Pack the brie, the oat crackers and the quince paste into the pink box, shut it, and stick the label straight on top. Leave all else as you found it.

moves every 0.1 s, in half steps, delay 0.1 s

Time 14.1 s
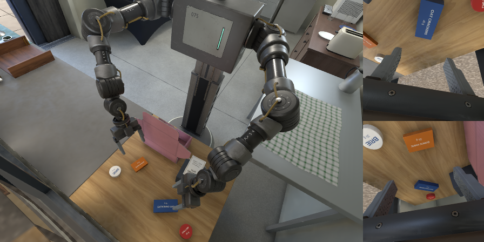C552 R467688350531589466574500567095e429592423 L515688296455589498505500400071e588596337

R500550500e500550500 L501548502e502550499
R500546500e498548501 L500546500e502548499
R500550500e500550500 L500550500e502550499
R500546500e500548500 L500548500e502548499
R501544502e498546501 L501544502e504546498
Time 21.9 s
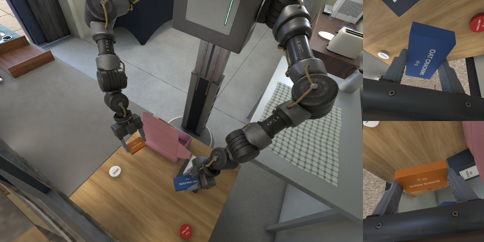C552 R472672344531589466574500567073e438572418 L531679312455589491526503403050e610577338

L577524580504472500500e585514514
L572526587504470500500e572514516
L563526592504470500500
L544526599502466499500
L525528606502464499500
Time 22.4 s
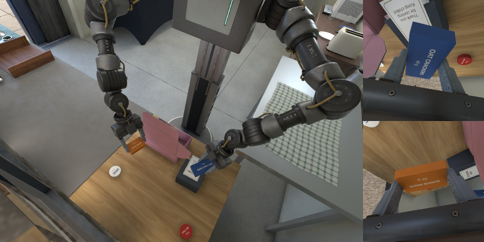C552 R472672344531589466574500567073e438572418 L549685333459589482549506413050e626582342

L494526605501464497500e476550510
L468524598501466497500e438554506
L441522589499470498500e404556504
L426522581496474497500
L413522572496478497500
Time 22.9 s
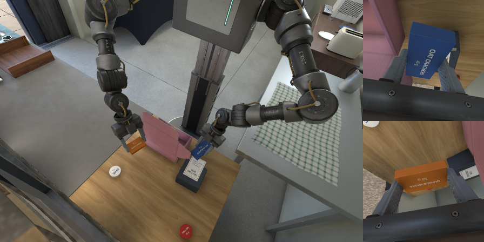C552 R472672344530589466574500567073e438572418 L544691357467590471572505431050e611596344

L408520563496482497500e372564534
L403520556496484497500e373564546
L400518551496484497500e395574562
L403518547497486499500e421582574
L416516539497488499500e443576575
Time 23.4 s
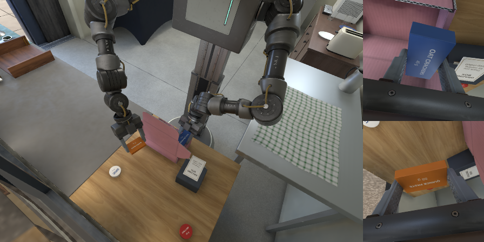C552 R472672344531589466574500567073e438572418 L520697372474590464582501443050e583614357

L438512528497492499500e461556561
L456508519497496499500e471532541
L478504509
hold
hold
